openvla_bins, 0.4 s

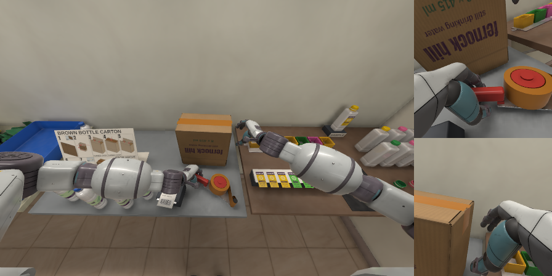R 182 -17 777, -36 31 88, 19 -90 40, 85, tips 21 6 153, 34 110 155, 9 111 155. L -51 248 783, 26 70 66, -14 71 -69, 17, tips 27 -42 152, 35 -83 155, 9 -75 152. Base. Head 0 46. Camera 1531, 0 -70 -72

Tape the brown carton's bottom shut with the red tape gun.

128 128 128 128 128 128 181 128 128 128 128 128 128 128 128 128 120 106 107 128 128 128 127 124 143 129 127 118 128 128 107 129 128 128 128 128 128
